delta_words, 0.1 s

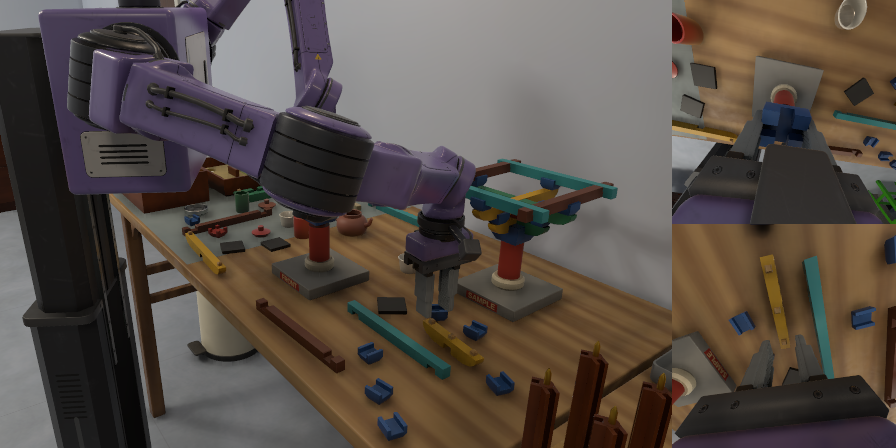R 157 445 791, 0 100 0, -88 0 -47, 33. L -32 360 1006, 0 100 0, 58 0 -81, 55. Base. Camera 1304, 0 36 93, 100 0 0

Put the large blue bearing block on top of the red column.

R right 0 L left 1 down 5 tipaway 0 close 9 B500500500
